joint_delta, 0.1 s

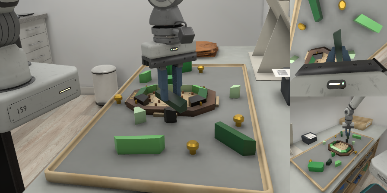R joints -10 29 113 -1 38 46, 538 84 97, 0 -1 -100, -58 -82 0, 21. Torso joints 505. Camera 832 -497 340, -50 79 -35, 86 51 -7

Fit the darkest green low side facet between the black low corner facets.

R455485527505486300479
